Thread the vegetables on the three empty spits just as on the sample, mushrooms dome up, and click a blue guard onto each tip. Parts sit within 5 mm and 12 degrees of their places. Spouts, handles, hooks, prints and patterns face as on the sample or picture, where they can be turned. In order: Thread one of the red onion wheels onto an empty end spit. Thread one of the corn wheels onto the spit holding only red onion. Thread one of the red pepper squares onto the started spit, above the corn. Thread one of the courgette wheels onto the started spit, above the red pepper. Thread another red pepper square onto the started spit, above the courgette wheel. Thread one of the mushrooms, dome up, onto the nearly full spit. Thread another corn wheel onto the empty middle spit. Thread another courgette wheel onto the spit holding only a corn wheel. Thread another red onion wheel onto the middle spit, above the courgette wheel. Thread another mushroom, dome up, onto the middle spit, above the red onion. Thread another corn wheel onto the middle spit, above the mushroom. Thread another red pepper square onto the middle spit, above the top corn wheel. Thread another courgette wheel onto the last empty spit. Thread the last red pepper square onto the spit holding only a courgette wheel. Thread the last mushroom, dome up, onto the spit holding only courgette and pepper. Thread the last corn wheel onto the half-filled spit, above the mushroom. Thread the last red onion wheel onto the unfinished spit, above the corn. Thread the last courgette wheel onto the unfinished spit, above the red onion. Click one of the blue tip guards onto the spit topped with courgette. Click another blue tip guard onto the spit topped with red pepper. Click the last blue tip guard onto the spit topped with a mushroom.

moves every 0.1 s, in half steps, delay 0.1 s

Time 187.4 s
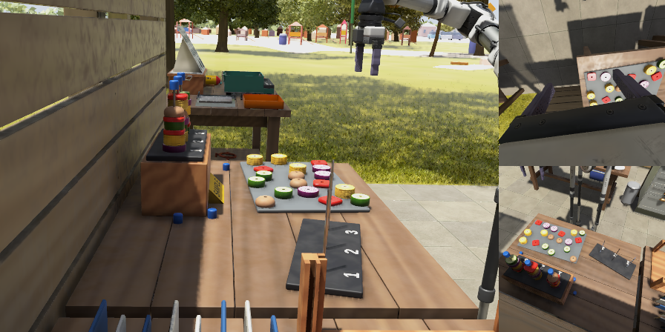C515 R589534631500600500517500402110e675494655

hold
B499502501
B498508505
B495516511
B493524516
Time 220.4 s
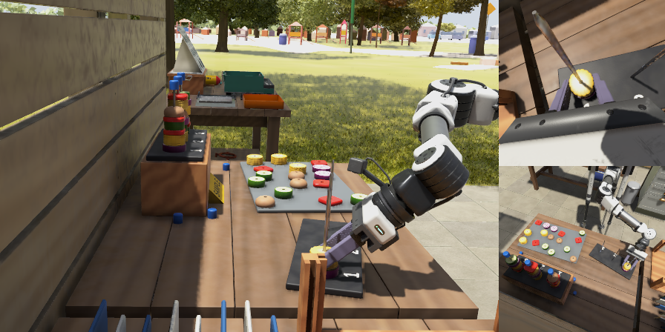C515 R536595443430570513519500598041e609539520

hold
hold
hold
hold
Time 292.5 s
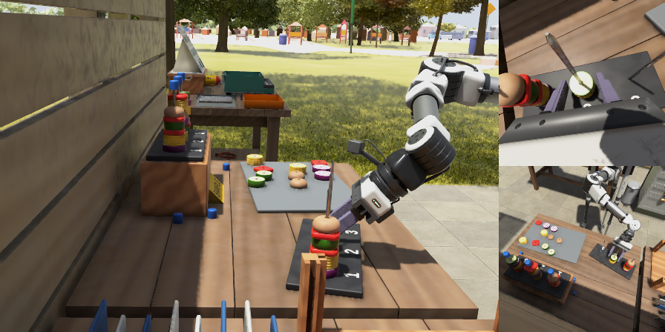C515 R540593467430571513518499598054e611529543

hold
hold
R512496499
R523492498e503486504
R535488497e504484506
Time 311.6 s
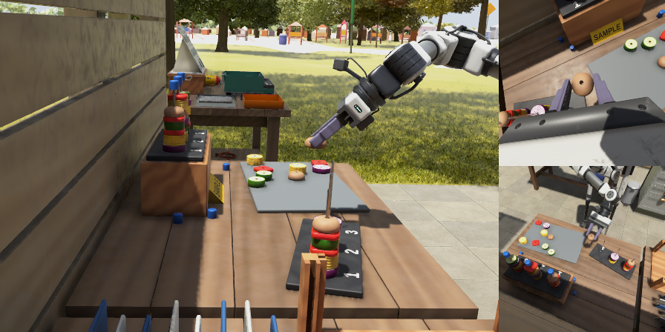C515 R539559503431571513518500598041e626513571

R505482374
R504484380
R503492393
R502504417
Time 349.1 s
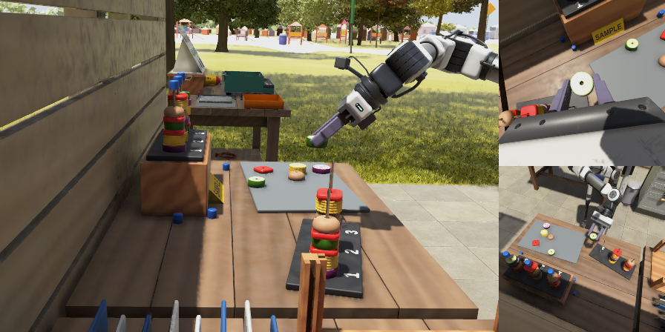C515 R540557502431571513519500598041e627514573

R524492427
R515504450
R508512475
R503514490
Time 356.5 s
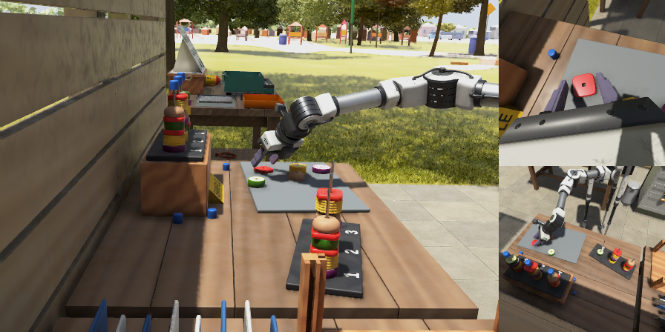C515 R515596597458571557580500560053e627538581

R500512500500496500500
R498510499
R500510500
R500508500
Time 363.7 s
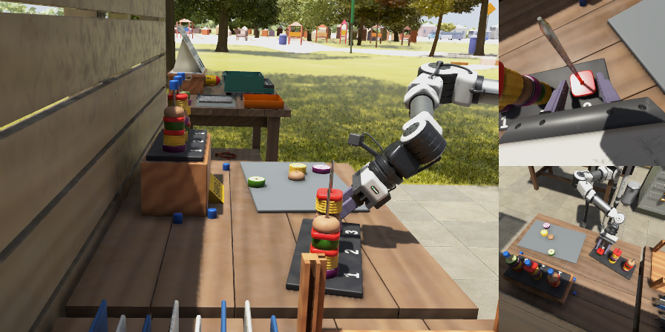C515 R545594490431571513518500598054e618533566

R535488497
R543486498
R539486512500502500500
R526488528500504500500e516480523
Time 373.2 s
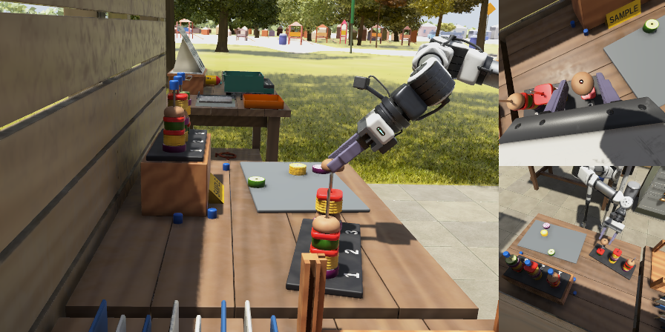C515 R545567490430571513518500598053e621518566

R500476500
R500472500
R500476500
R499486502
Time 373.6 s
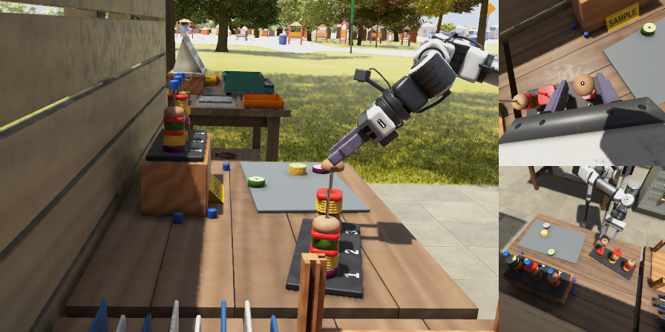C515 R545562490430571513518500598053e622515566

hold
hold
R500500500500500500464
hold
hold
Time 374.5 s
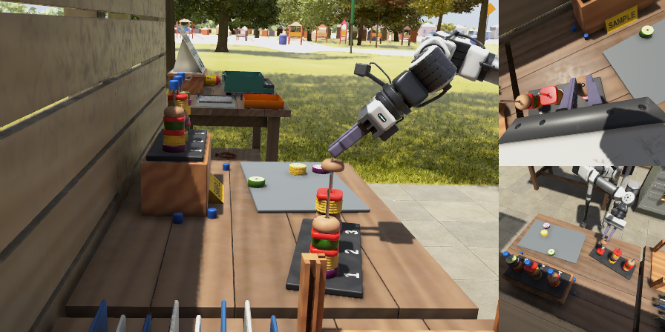C515 R545561490430571513518500598017e622515566

R500508500
R500518500
R501534498
R500546500
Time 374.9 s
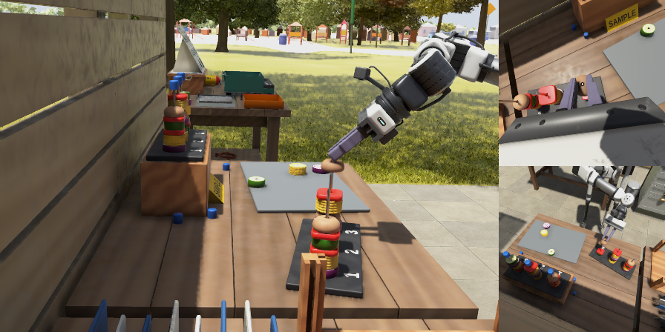C515 R545564490430570513518500598017e622516566

R500560500
R498564499
R498564499
R500562500
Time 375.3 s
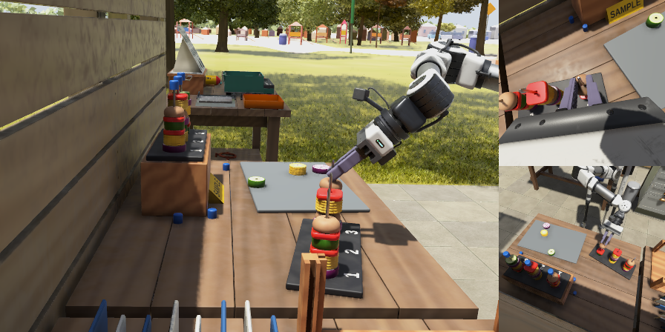C515 R545575490430570513518500598017e620522566

R500562500
R500560500
R498546499
R498530499
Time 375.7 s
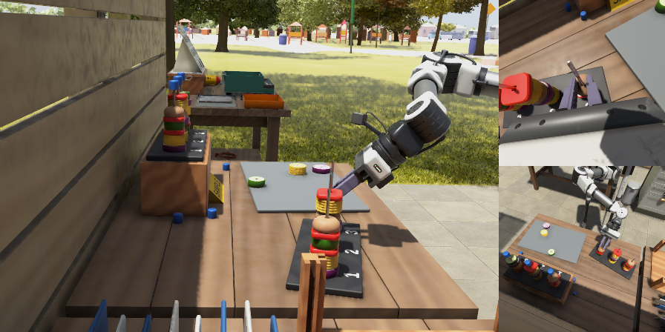C515 R545586490430570513518500598018e619528566

R497516501
hold
R500508500
hold
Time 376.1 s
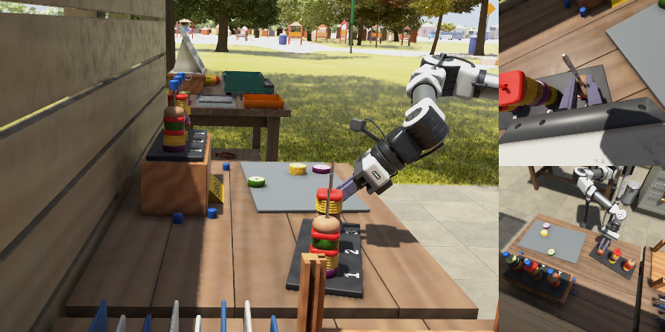C515 R545587490430570513518500598017e619529565

R500506500499500497536
R500500500e501490498
R500494500e501488498
hold
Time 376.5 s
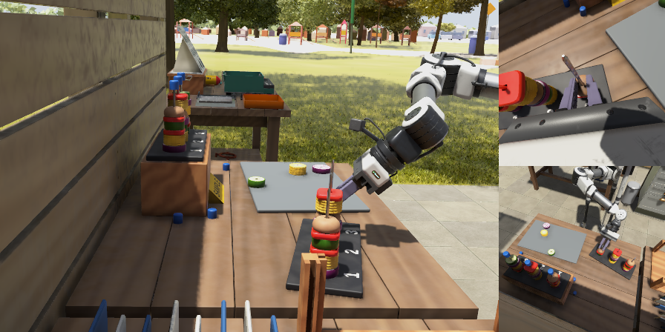C515 R545587490431571513518500598017e619527565

R500496500
hold
hold
hold
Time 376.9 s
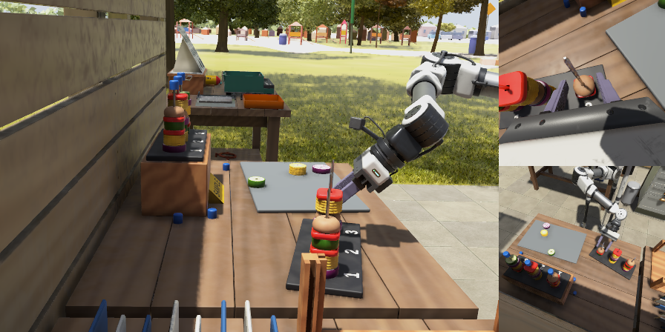C515 R545586490431571513518500598053e619527565

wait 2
R510496498
R522492495
R535488497
R542488500500500500503
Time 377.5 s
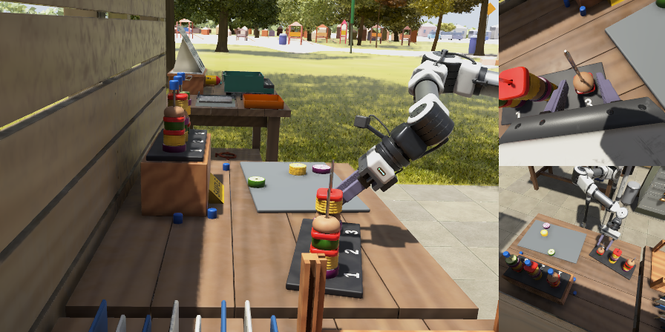C515 R549585490431571513518500598053e619526566

R539488512
R529490527
R520494545
R511496561
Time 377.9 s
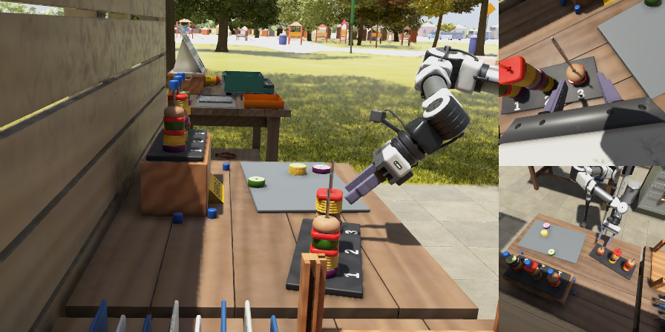C515 R556583495431571513518500598056e623524573

R501498580
R494500597
R485502610e564494570
R479502618e572494572
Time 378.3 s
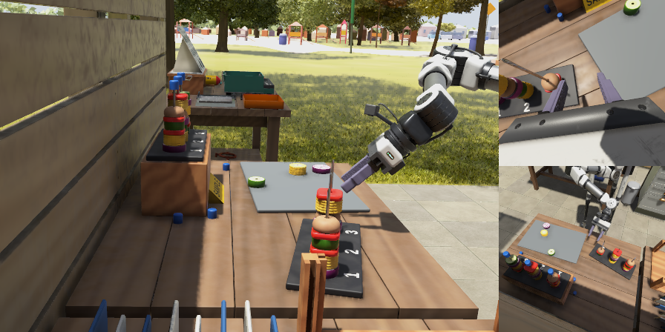C515 R555582515431571513518500598056e635523587

R476504624e573498566
R475506626e572502559
R475506627e567504550
R475506626e563506544
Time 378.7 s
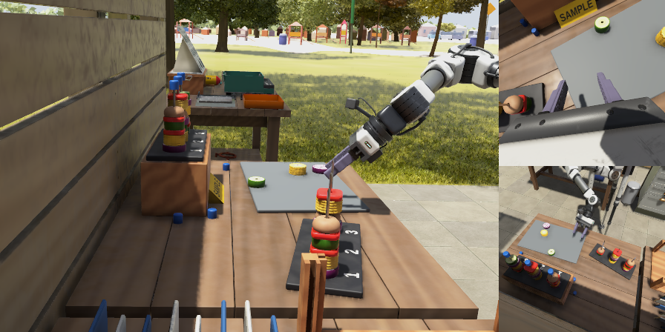C515 R549583541431571513518500598056e650523600

R474506625e558506537
R474506625e551506529
R474506625e542506522
R474508623e535510519
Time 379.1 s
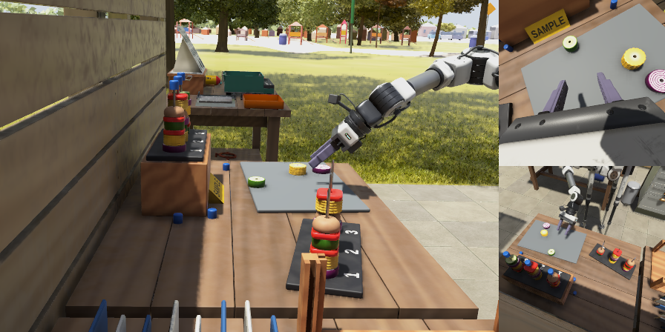C515 R544585568431571513518500598056e661524606

R476512615e524512514
R479516603e515514510
R484520579e506516505
R489524555e505518504
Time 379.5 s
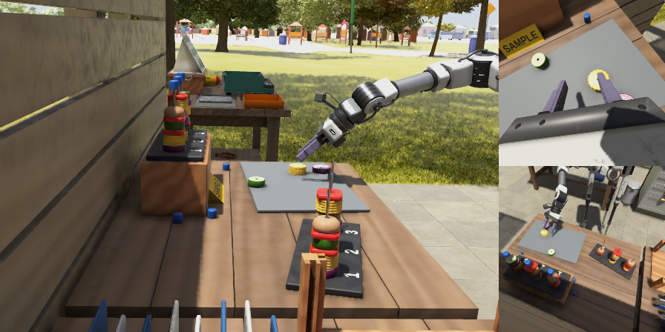C515 R539588590431571513518500598056e665527608

R495520529e499514502
R498514513
hold
hold
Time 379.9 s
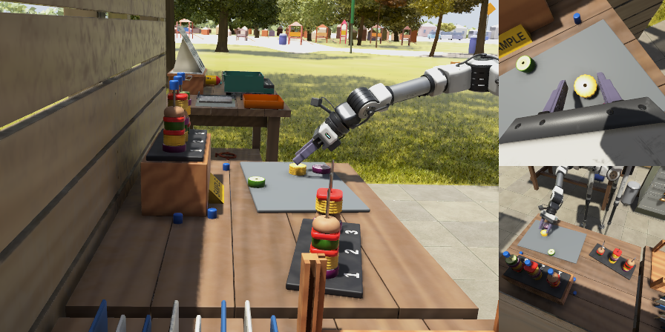C515 R538591594431571513518500598056e665529609

hold
R500502500
R500506504
R501510507
R502510505
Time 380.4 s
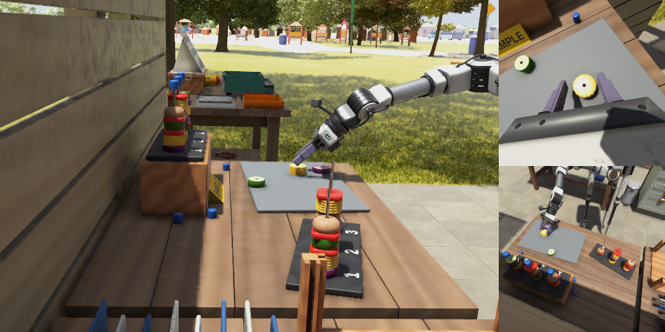C515 R538592595431571513518500598056e665530609

R501510503
R499510502
R500510500
R500510500
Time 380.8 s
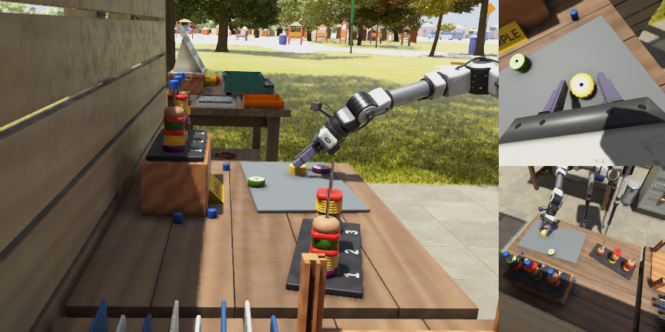C515 R538595595431571513518500598056e665532609

R500512500
R500512500
R501512498
R500512500
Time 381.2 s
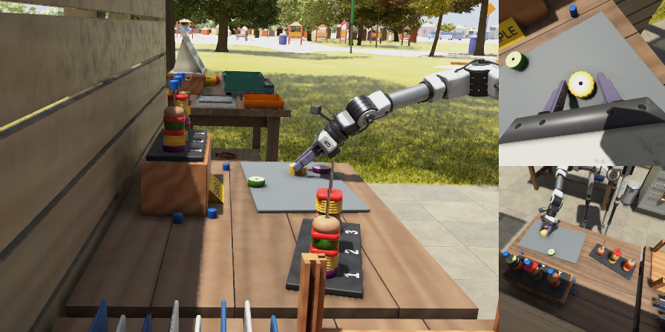C515 R538597595431571513518500598056e665533609

R500510500
R500506500
hold
hold
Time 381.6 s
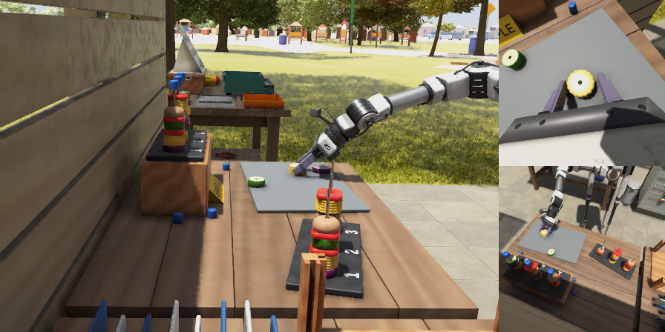C515 R538599595431571513518500598056e665534609

R500500500500500500480
hold
hold
hold
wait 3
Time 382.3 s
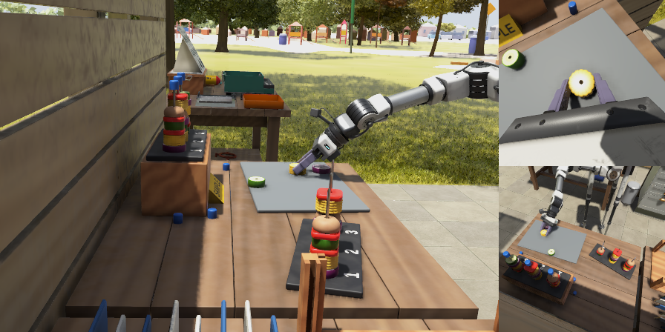C515 R538598595431571513518500598043e665534609

hold
R500490500500500500493
R500478500500500500504
R499464497
R500458491
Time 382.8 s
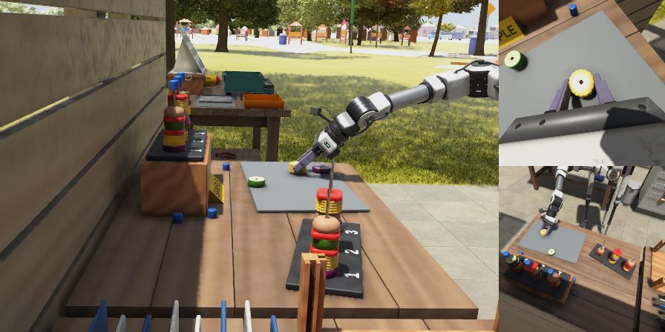C515 R538596595431571513518500598042e665532609

R501458479
R502460463e496470494
R502460445e491470491
R502458430e485470489
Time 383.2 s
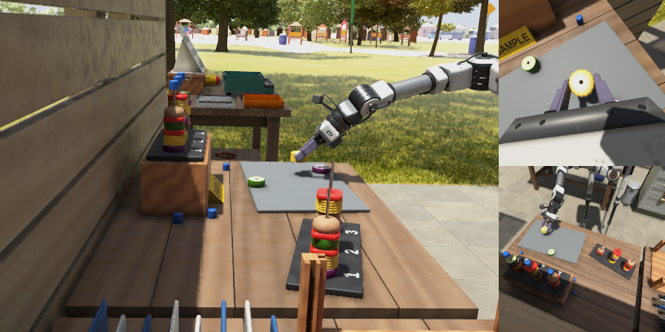C515 R539587589431571513518500598042e664526608

R505458411e479466483
R505454396
R505456387
R505456383
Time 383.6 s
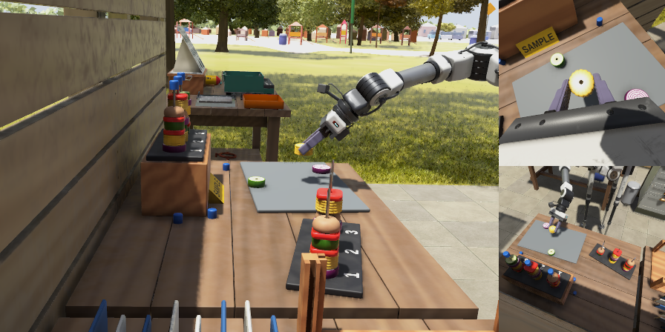C515 R540577569431571513518500598042e658519604

R506460381
R505460378
R505462378
R505462378e440496454
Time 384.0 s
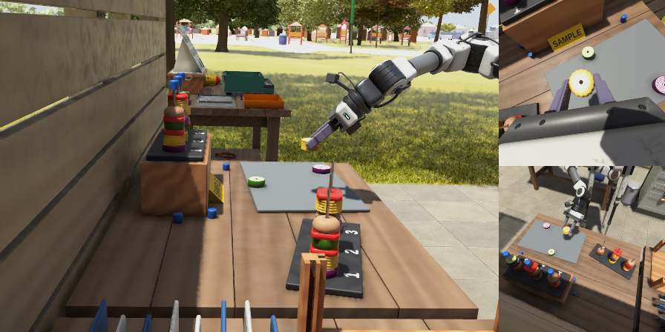C515 R541568544431571513518500598042e648514595

R507466379e436502447
R507466379
R505464378
R505466378e438498426
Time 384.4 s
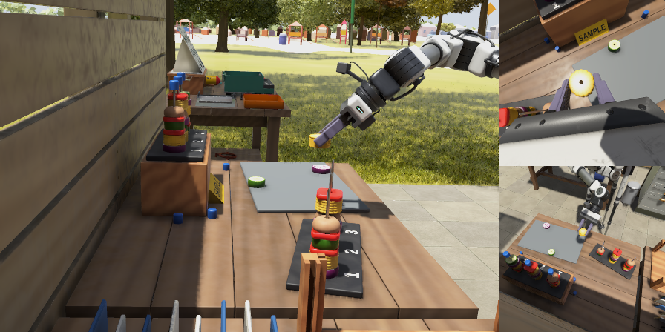C515 R543561518431571513518500598042e634512582

R505472387e441514430
R505482401e450510432
R503494424e465500443
R503504446e477502460
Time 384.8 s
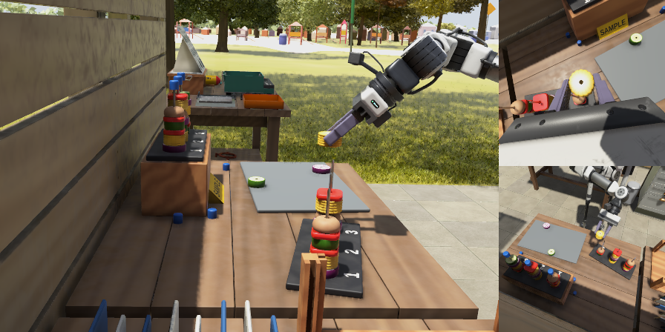C515 R544556495431571513518500598042e624513568

R502512472
R500514491
R500512500
R500510500
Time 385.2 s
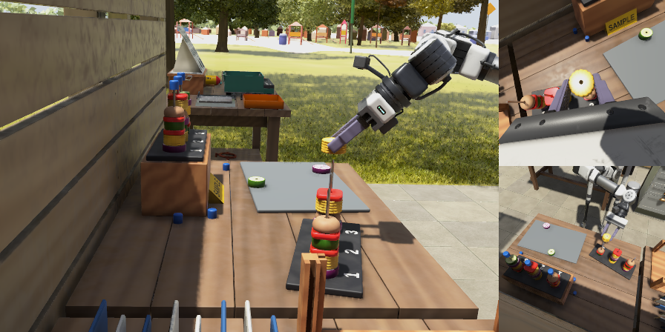C515 R544558490431571513518500598042e622515565

hold
hold
hold
R501502503
R503506504
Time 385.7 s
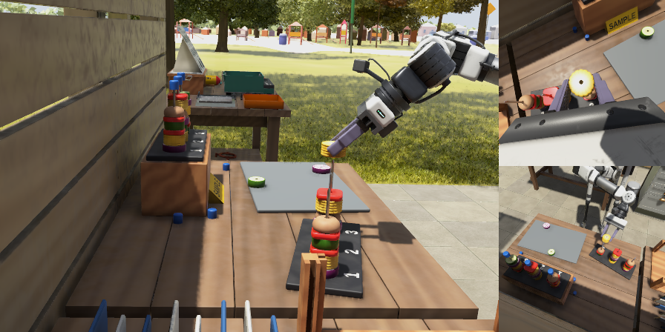C515 R544559490431571513518500598042e622515565

R501510503
R500514500
R500520500
R500528500
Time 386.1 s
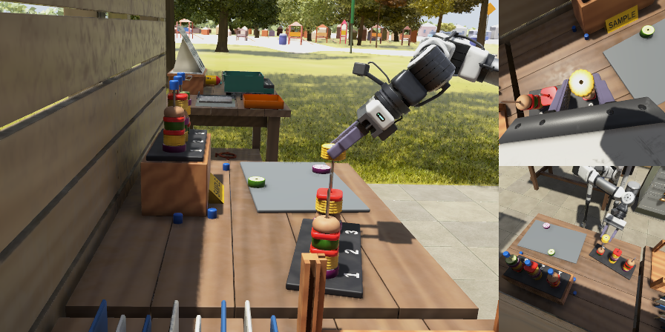C515 R545562490431571513518500598042e622516566

R500546500
R500572500
R500592500
R500598500
